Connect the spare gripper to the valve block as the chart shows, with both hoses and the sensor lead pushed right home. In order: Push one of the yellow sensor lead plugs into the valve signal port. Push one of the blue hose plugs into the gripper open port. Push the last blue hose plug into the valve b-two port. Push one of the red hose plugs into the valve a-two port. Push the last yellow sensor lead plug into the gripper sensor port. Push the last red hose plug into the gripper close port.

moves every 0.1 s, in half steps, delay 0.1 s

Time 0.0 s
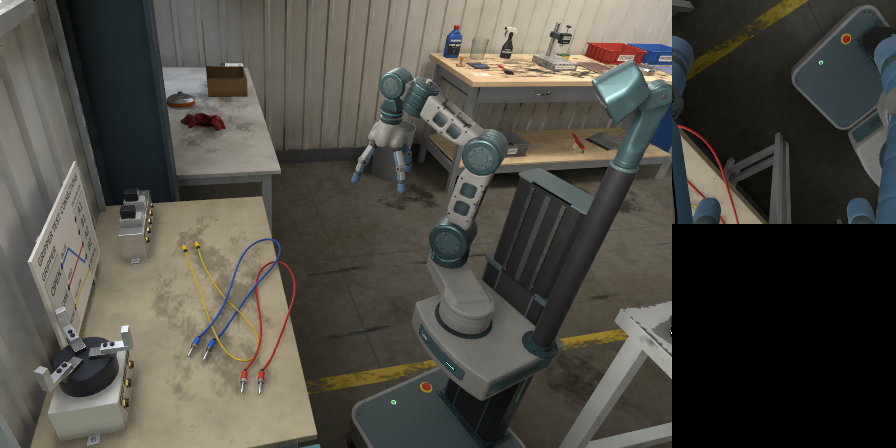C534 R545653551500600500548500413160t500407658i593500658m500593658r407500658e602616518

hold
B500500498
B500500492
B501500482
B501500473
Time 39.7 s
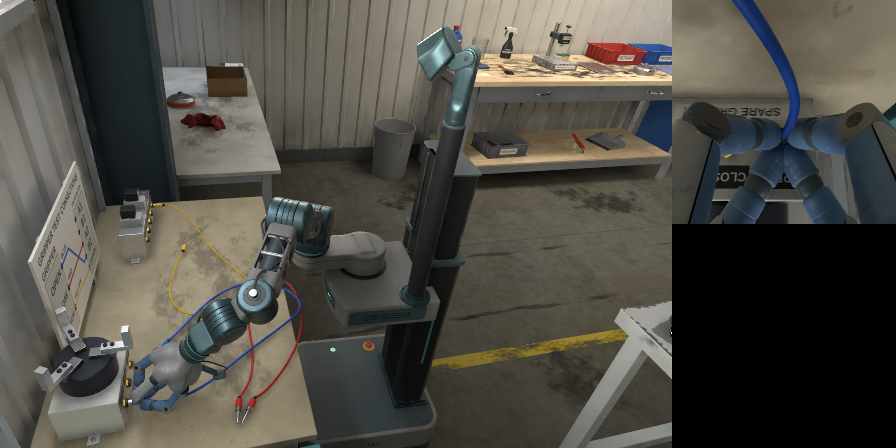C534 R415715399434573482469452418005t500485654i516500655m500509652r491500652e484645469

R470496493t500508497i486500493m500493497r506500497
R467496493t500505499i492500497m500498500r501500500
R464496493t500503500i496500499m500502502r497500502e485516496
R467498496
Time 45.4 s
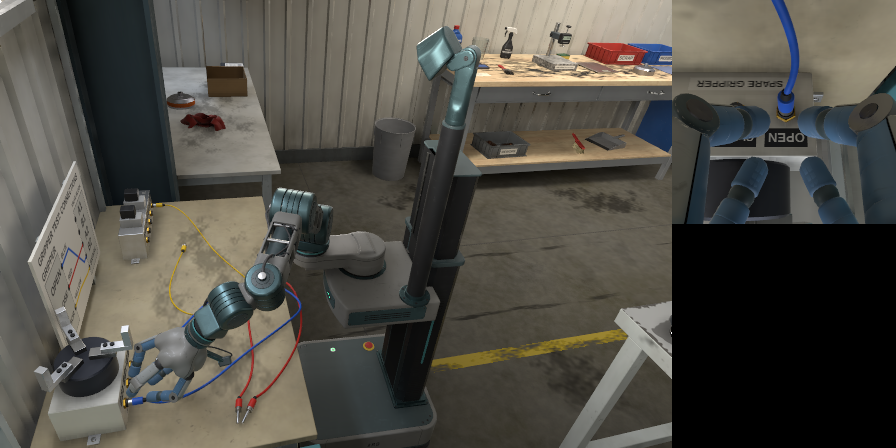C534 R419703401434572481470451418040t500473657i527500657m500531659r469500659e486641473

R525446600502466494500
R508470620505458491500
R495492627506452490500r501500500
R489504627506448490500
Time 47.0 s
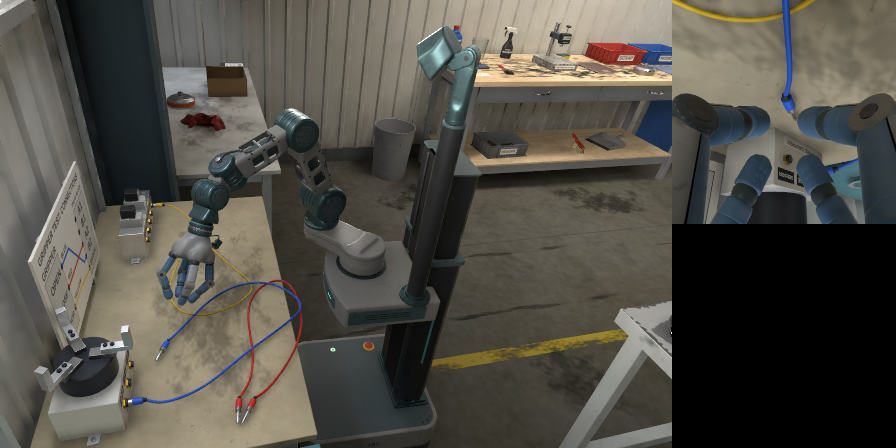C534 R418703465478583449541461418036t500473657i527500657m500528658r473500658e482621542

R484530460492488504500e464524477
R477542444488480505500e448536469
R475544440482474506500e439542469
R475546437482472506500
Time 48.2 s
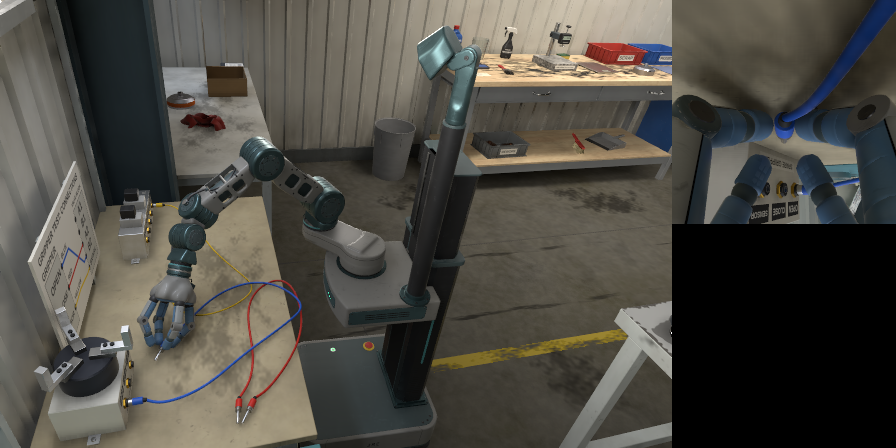C534 R410724445489572431562451439033t500476656i524500656m500528658r473500658e460638529

Ri505500503
Rt500495503i506500503
Rt500507502i493500502m500487500r512500500
Rt500509502i492500502
Rt500505501i497500501m500487499r513500500
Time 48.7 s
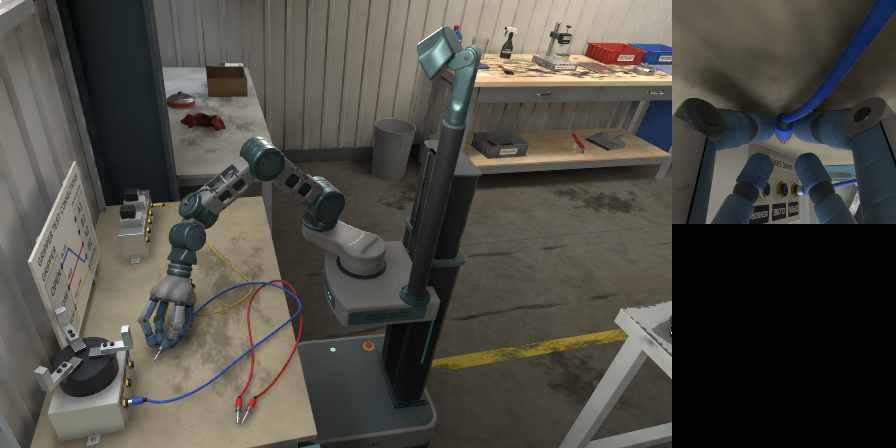C534 R410724445489572431562451439024t500480657i521500657m500522658r478500658e460638529

Rt500502498i496500498m500496497r504500497
Rt500509493i485500490m500488491r512500491
Rt500516489i475500484m500480485r520500485
R504498498t500517490i474500484m500480486r519500486
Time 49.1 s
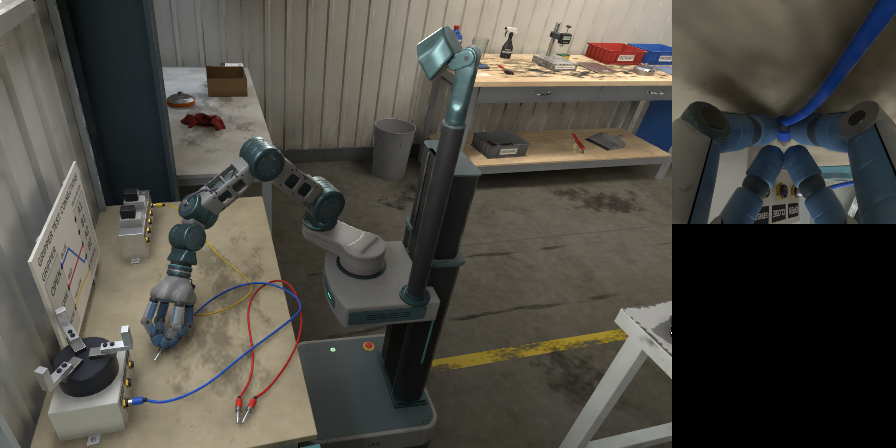C534 R410724445489572431562451439010t500481656i519500656m500511653r489500653e460638529

R508476499m500484489r515500489
R512444505500502500500t500514493i478500487m500488492r512500492
R515414513500506500500t500508496i487500493m500496497r504500498
R514404536500512500500t500505498i491500496m500499500r500500499
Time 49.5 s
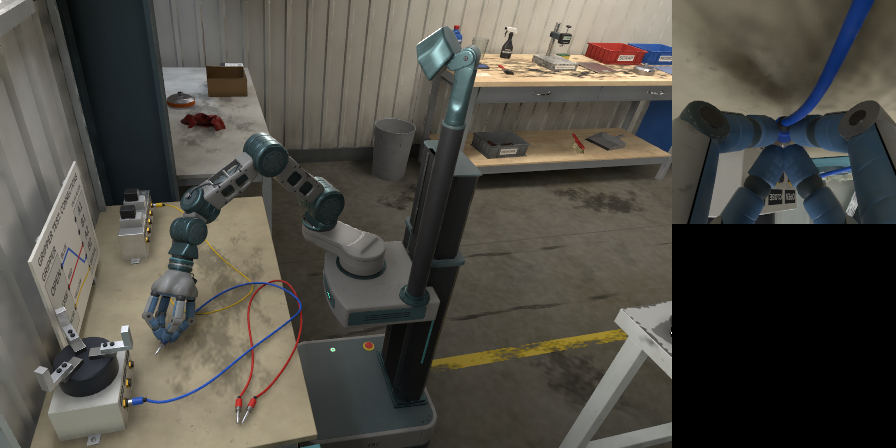C534 R412717446488572432561451438009t500482656i519500656m500509652r491500652e463635531

R508410567500518500500t500508497i487500494m500496498r503500498
R498434598500522500500t500510495i484500492m500493496r507500496
R490464617500524500500t500512493i481500489m500490493r510500494
R486490625501526498500t500514493i478500488m500487492r513500493
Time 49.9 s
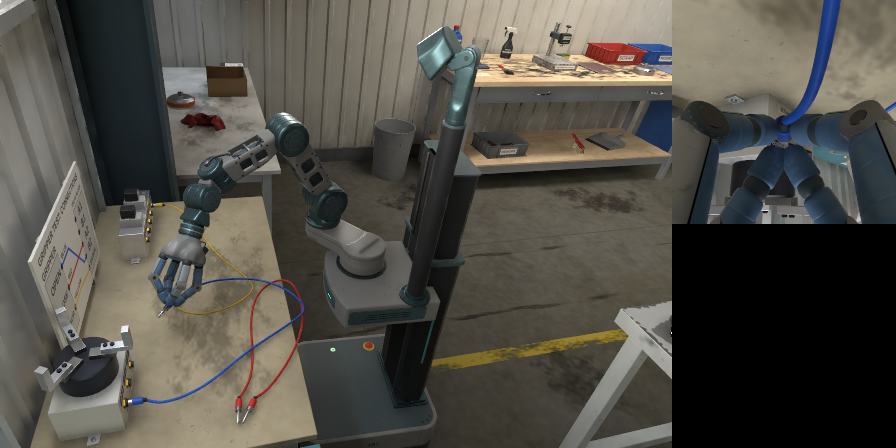C534 R413700461478572434552451430010t500481656i519500656m500510652r490500652e475625542

R485502629501528498500t500512494i480500489m500490494r510500494
R484504630500530500500t500513494i478500488m500488493r511500493
R482506629500532500500t500508497i486500493m500496498r504500498
R482506629500532500500t500506497i489500494m500498499r501500499
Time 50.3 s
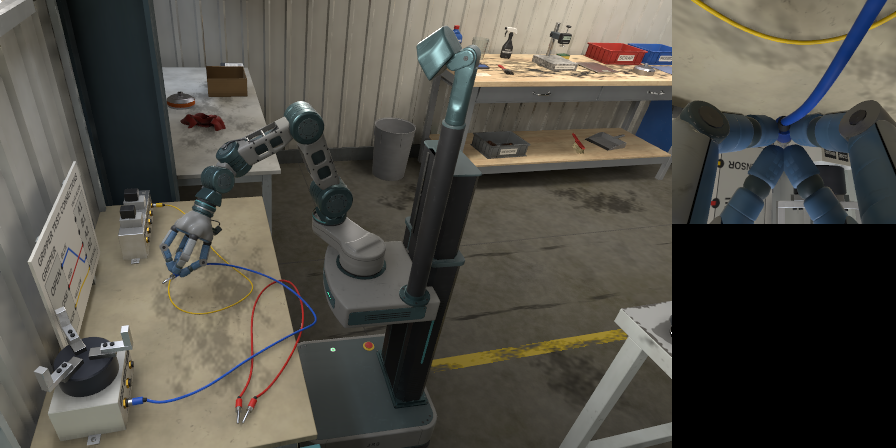C534 R409700489465572440536451421009t500482656i519500656m500509652r490500652e486621556

R482506629501534498500t500506497i490500495m500499499
R482504629501534498500t500506497r502500499e538500542
R483504628500534500500m500498499r502500499
R483504628500534500500
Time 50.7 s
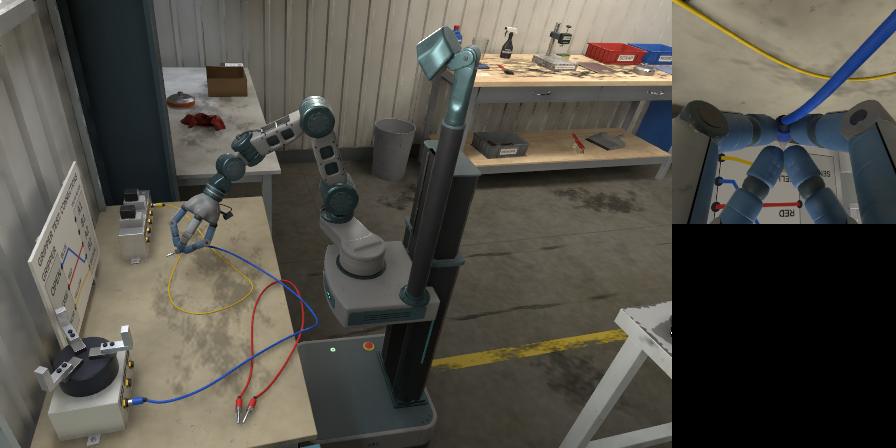C534 R404701516452572450515451414011t500481656i519500656m500511652r489500652e494619565

R481506628501534498500
R481506628501532498500
R482504629500530500500
R482504626500530500500
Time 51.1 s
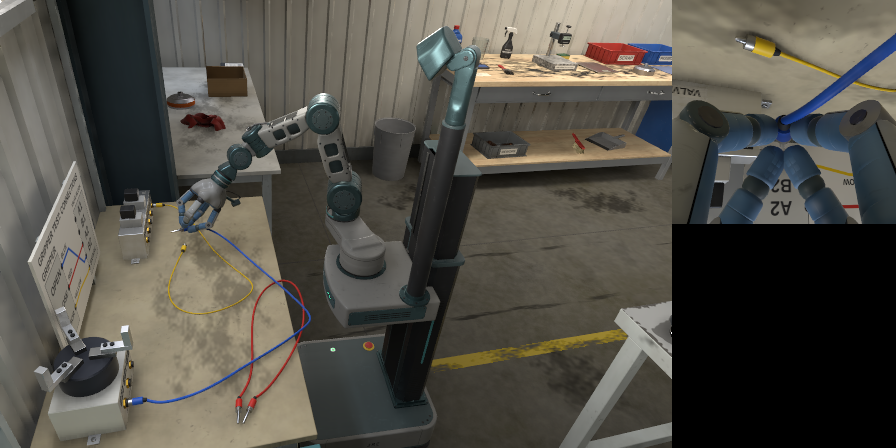C534 R400702544442572463494451413011t500481656i519500656m500511653r489500652e499619572

R482506626502528501500
R472510623502526501500
R454518616500524500500
R435530586500522500500
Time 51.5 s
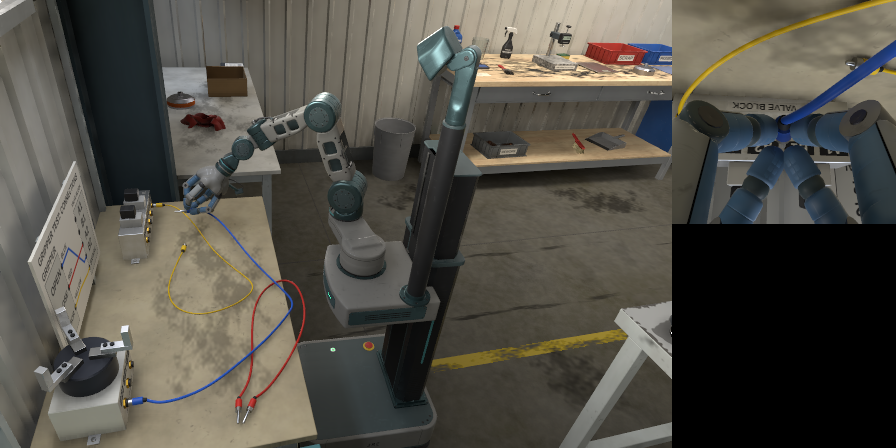C534 R394704570435572475478451416011t500481656i519500656m500511653r489500652e498621578

R421540546500516500500t500507497i488500494m500496498r504500498
R426538510502510501500t500509495i485500492m500493496r506500496
R440532494502506501500t500511495i482500491m500491495r509500495
R461518490t500513494i479500489m500489493r511500494
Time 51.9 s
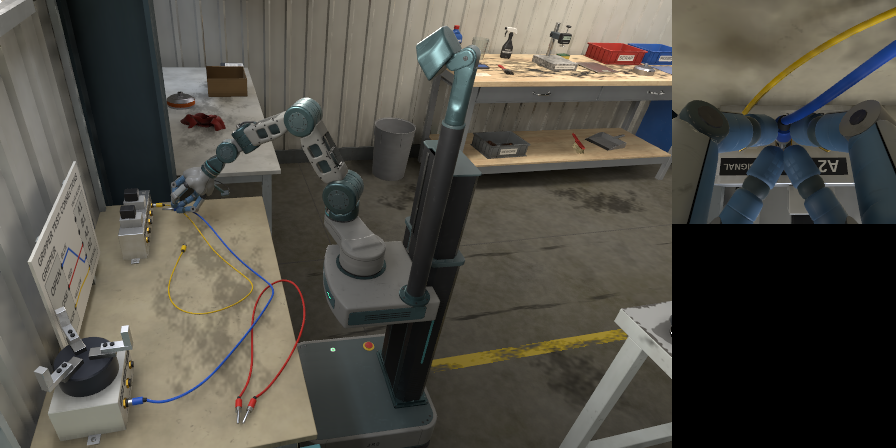C534 R379712579433572481469451419010t500481656i519500656m500510652r489500652e484627581

Rt500514493i477500487m500487492r514500492
Rt500513493i479500488m500489493r511500493
R501498498t500507497i488500494m500497499r503500499
Rt500505498i490500495m500499500r501500500
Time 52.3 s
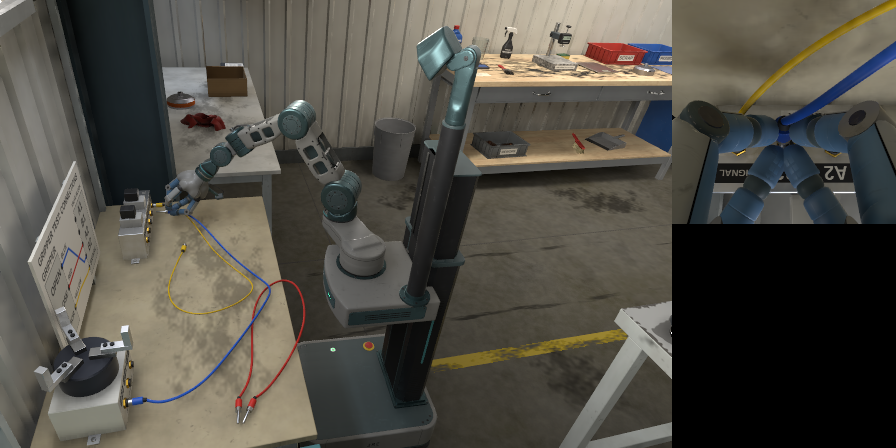C534 R376713578433572482469451419009t500482656i518500656m500509652r490500652e479629580

Rr501500500
hold
hold
hold
hold
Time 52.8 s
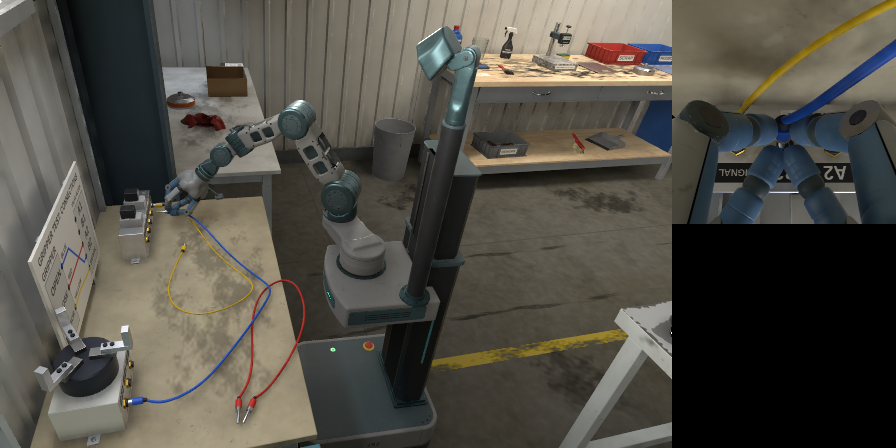C534 R376713578433572482469451419011t500481656i519500656m500511653r489500653e479629580

R494502498502496494500
R488504495503492490500e483516504
R487504494501492493500
R491502498500496497500
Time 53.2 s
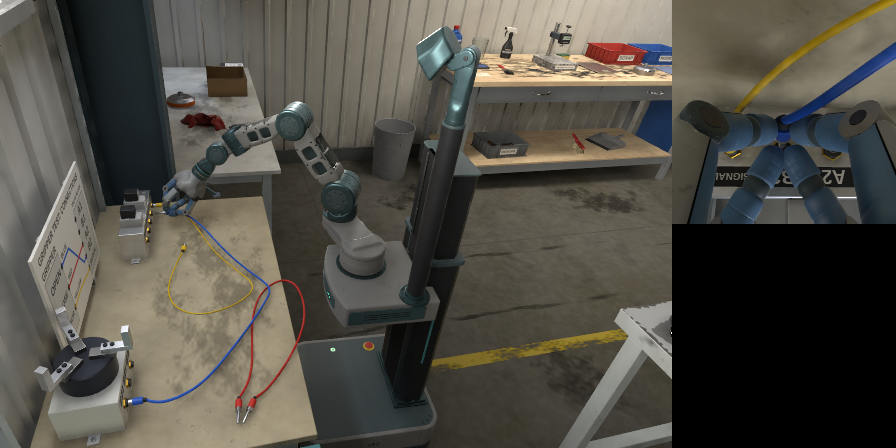C534 R374714577437575481470453417011t500481656i519500656m500511653r489500653e478630580

R491498498
R490500497
R488500498
R488500498
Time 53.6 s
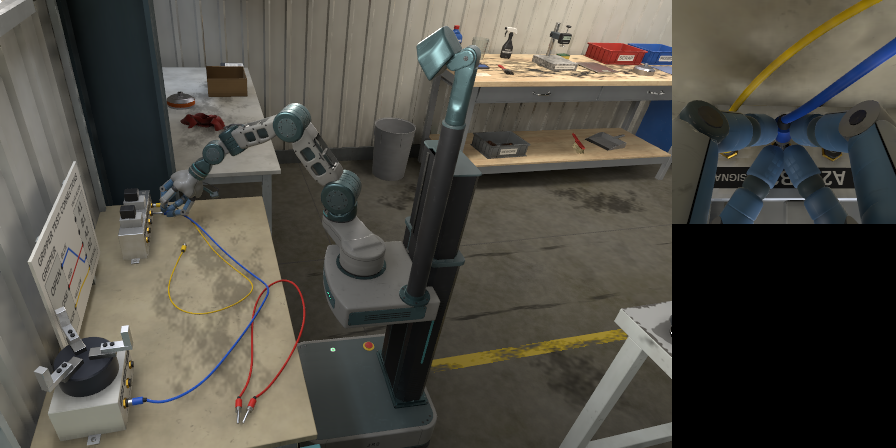C534 R372714577437575480470453417011t500481656i519500656m500511653r489500653e476631581

R490500497
R491500498
Rt500507497i488499494m500496498r504500498
R494500498t500509496i485499492m500493496r506500496
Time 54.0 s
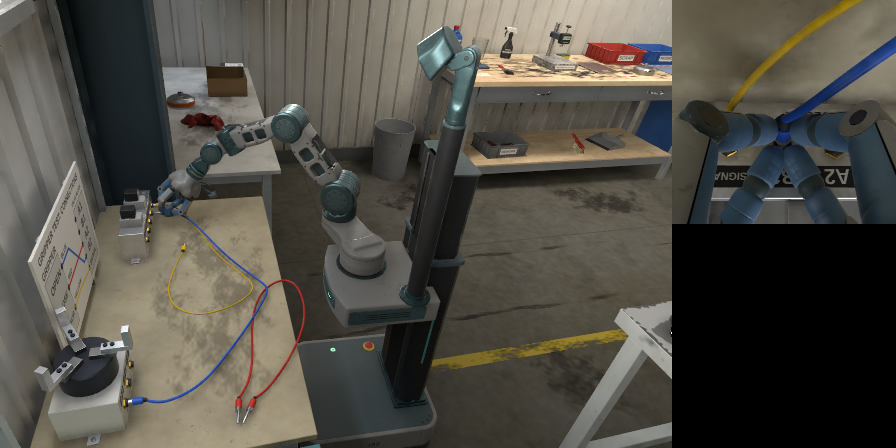C534 R371714577437575480470453417011t500481656i519500656m500511653r489500653e474632580

Rt500511494i482499490m500491494r509500494
Rt500513494i480499489m500488493r512500493
Rt500515493i477499487m500487491r513500492
R491500498t500522487i466499476m500476482r524500482
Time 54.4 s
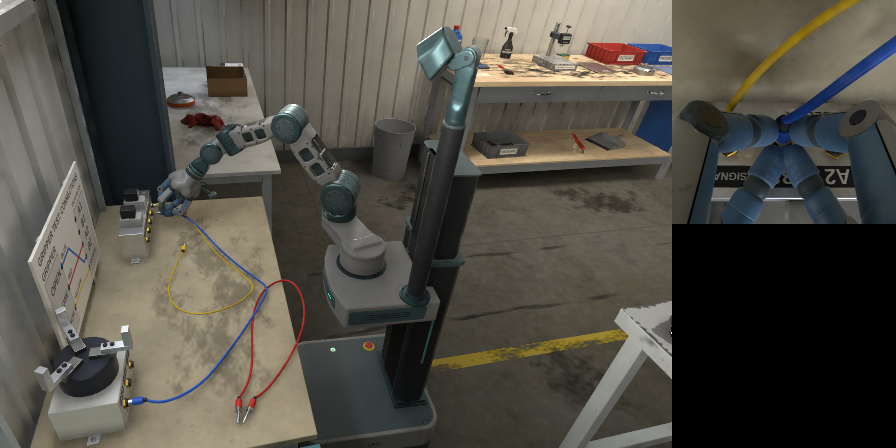C534 R371714577437575480470453417009t500481656i518500656m500509652r490500652e474632580

R484500494t500525484i462499471m500472477r528500478
R478500492t500526484i461499471m500472477r529500477
R474498491m500472477
R471500491
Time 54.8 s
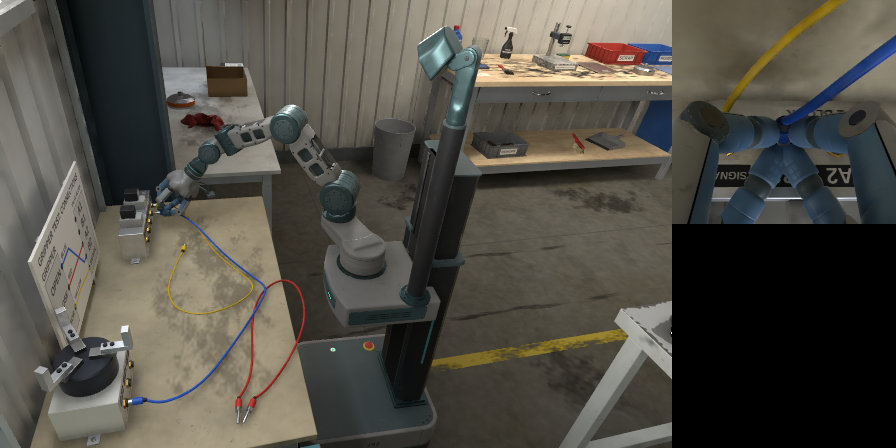C534 R369714576438576480470454417006t500483655i517500655m500508651r491500651e473633580

R471500491t500526483i462500471
R467502490
R459500489
R456502487
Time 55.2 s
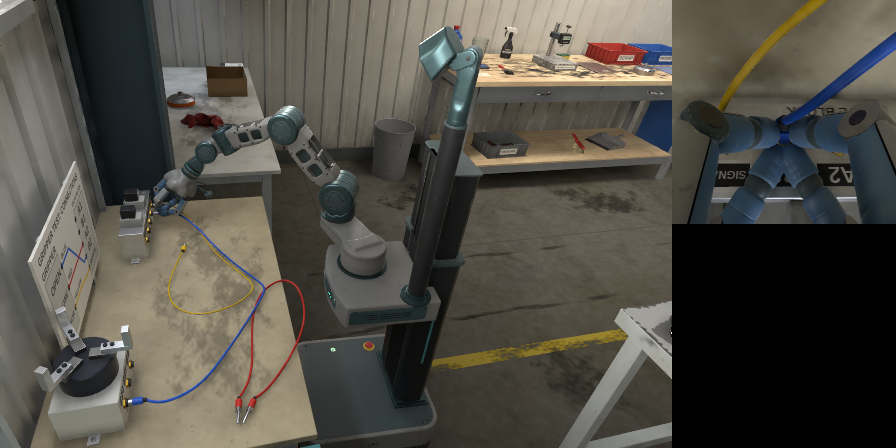C534 R367714576439577480469454417006t500483655i518500655m500508651r491500651e471634580

R468504488
R478504495
R481504494
R484504494
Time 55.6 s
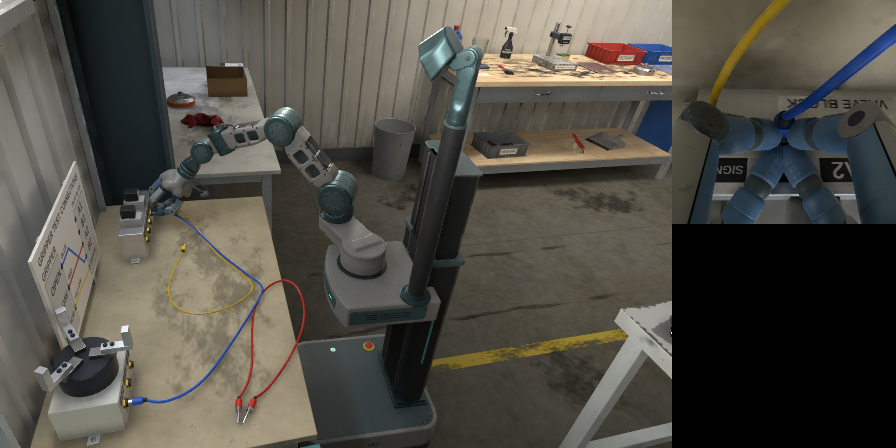C534 R365713575439577481469454417005t500484654i516500654m500508651r491500651e469635579

R488504495
R490504497
hold
hold
R495504496
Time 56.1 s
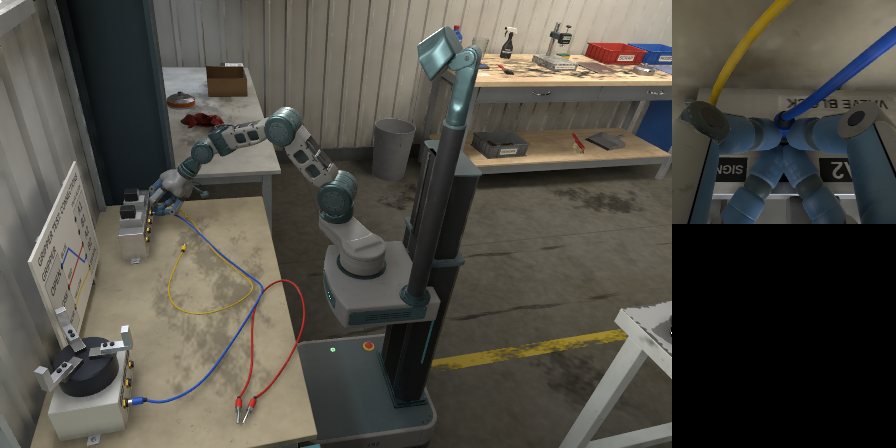C534 R365713575438576481469454417005t500484654i516500654m500508651r491500651e469634579

R500504497
R503504500
R504504498
R504504498
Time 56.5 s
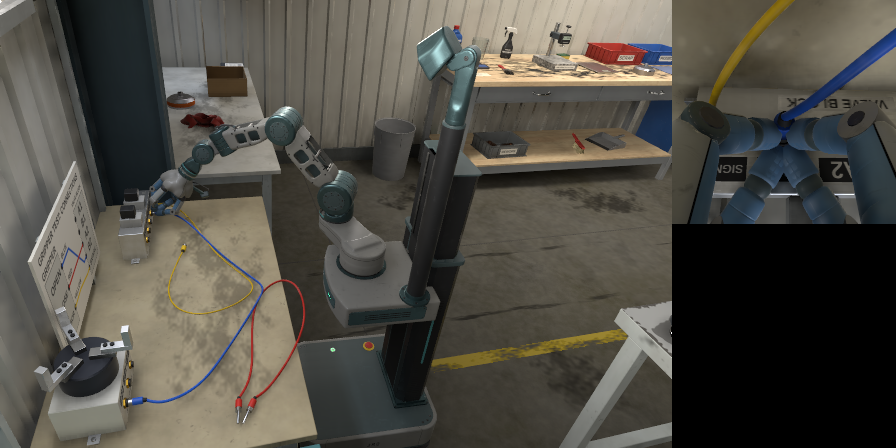C534 R365713575437575481470453417005t500484654i516500654m500508651r491500651e470634579

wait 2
Rt500521487i468500477m500476481r525500481
Rt500509495i483500490m500491493r509500493
Rt500494502i504500501m500511504r489500504
R504504501t500489503i511500503m500519506r482500506
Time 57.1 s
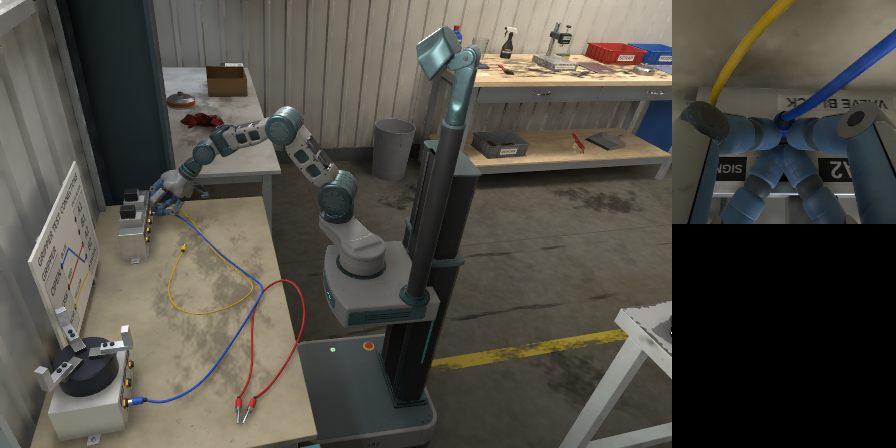C534 R365713575437575480470453417006t500484654i516500654m500508651r491500651e470634579

Rt500488504i513500504
Rt500489503i513500503
Rt500496501i509500502r494500502
Rt500499500i501500500r495500502
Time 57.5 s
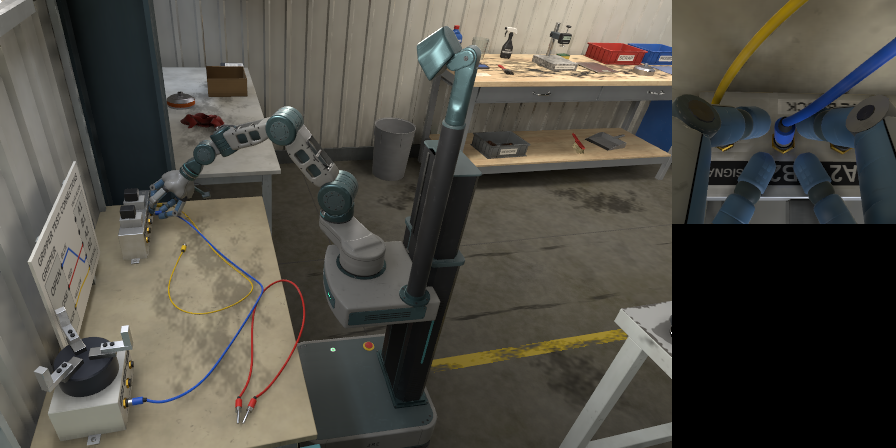C534 R366714575437575480470453417034t500472658i527500657m500525657r477500656e470634579

Rt500502500i498500500m500503501r494500502
hold
Ri498500500m500504501r493500502
R498498499r493500502
R498496499r492500503
R500492500
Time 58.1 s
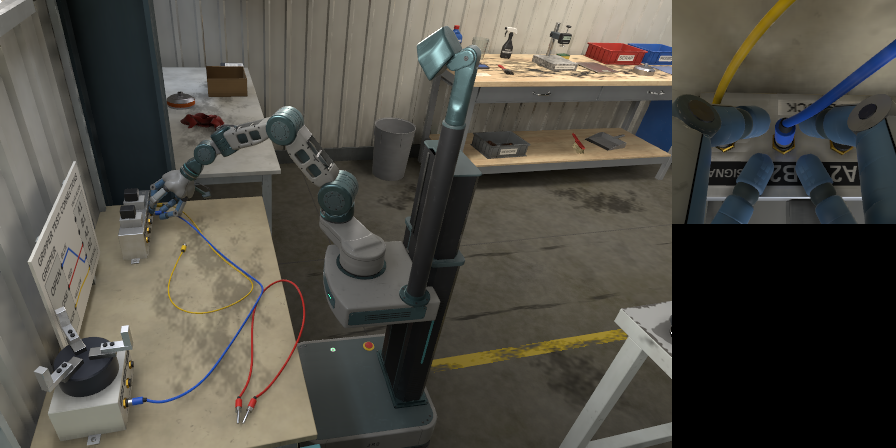C534 R366714575437575480470453417035t500473658i528500658m500527657r475500657e471634580

R506484500
R516472503m500502501r493500502
R531456503m500499501
R546440505m500498500r500500499
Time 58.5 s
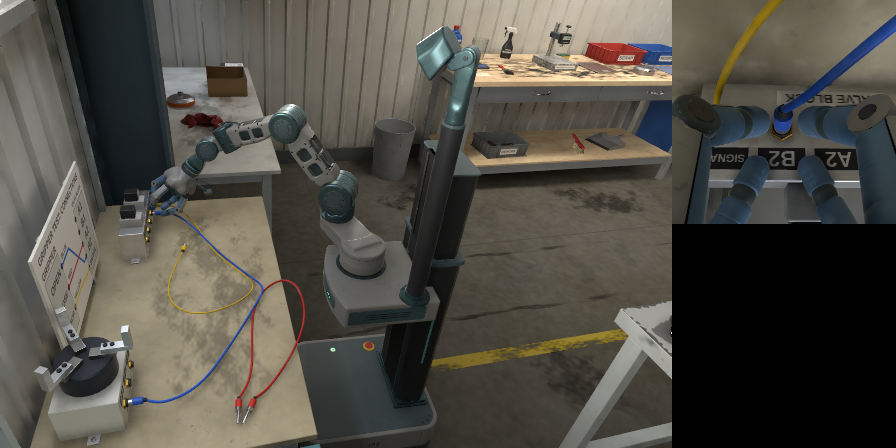C534 R368710576437575480470453417038t500473658i527500658m500529658r469500659e473632579

R559430490500494500500r504500499
R574432463500486497500
R577448434500480497500
R574470410500478497500
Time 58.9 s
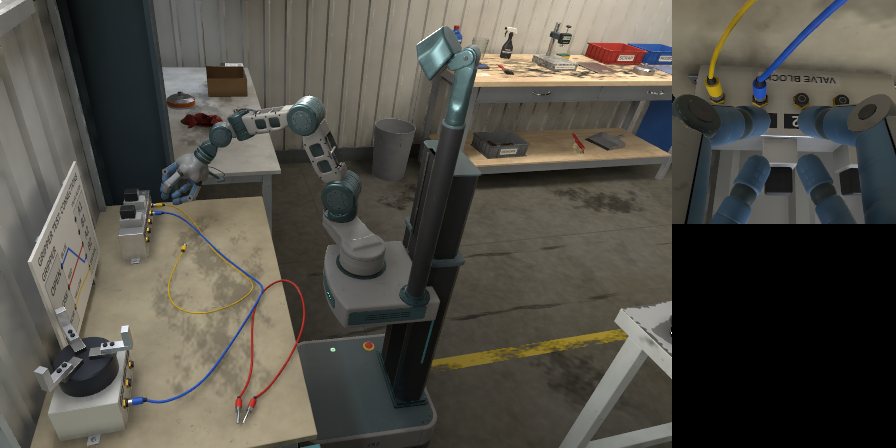C534 R382696571438575477475453415036t500473658i527500658m500527658r472500658e486624578

R565490395501476496500
R560498389501472496500
R559502387501470496500
R558504389501468496500
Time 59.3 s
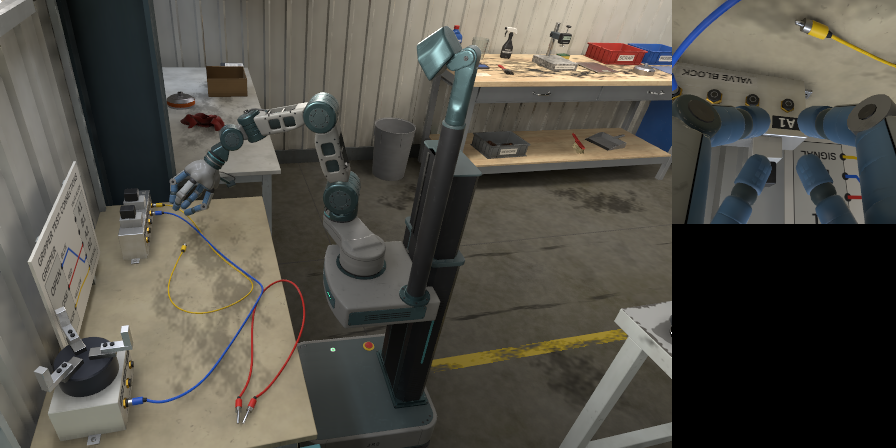C534 R396693550445577467490455412036t500473658i527500658m500527658r472500658e498619573

R558504389503468497500
R558504389501466498500
R558502389500464497500
R558502389501464496500
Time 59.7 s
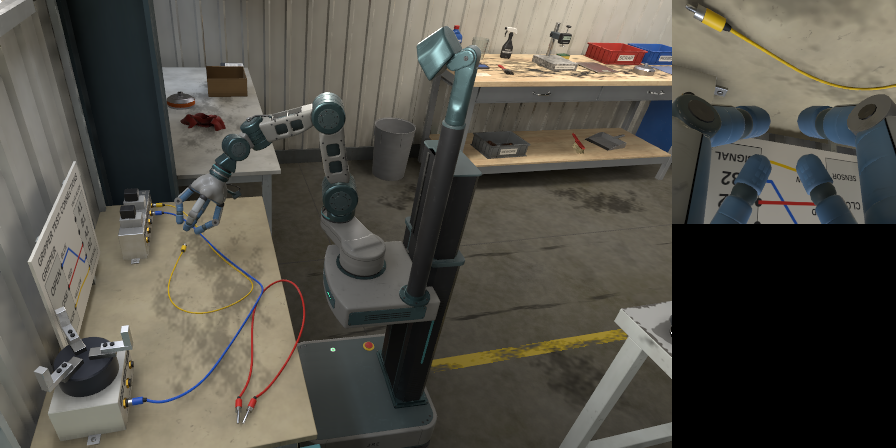C534 R409694526455578456510456411036t500473658i527500658m500527658r472500658e502617569

R556504390503464497500
R558504389503464497500
R556502390503464497500
R556502390501464498500
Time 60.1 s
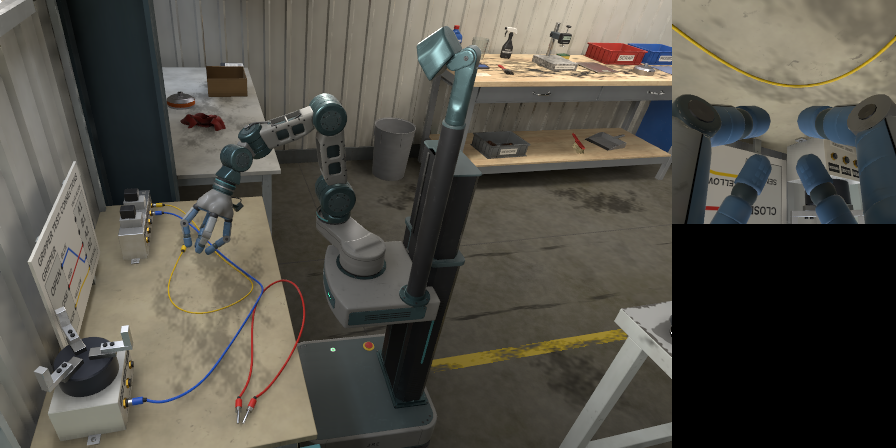C534 R421695503469580448532457416036t500473658i527500658m500527658r472500658e502617564

R558504389501464498500
R558504389503464500500e472508468
R556502388503466500500
R556502390501468498500
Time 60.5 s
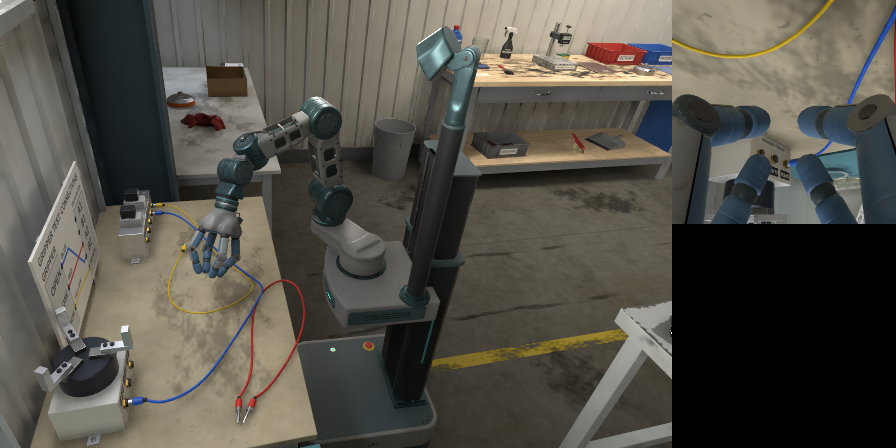C534 R434696479484581444553459426036t500473658i527500658m500527658r472500658e497617558

R556502388501468498500
R556504388503470500500
R559504390503472500500
R558504389503474500500
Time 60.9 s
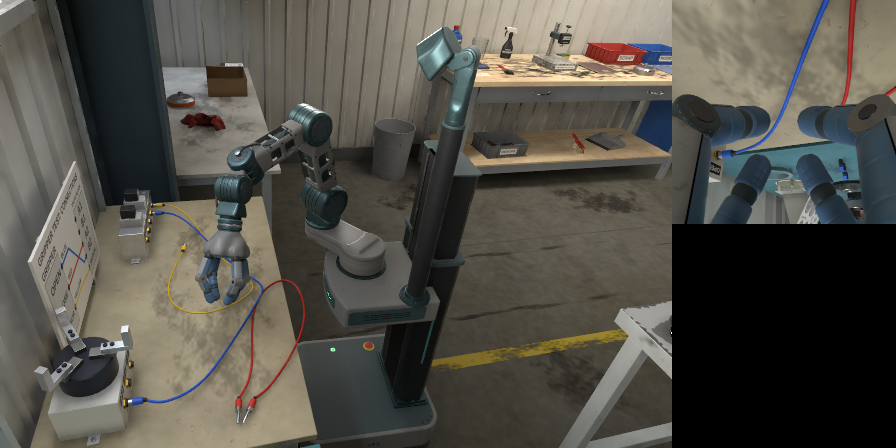C534 R447696456497582443568460438036t500473658i527500658m500527658r472500658e490619547

R554506393500476500500
R550514398500480500500
R541522414500484500500
R527532437500488500500
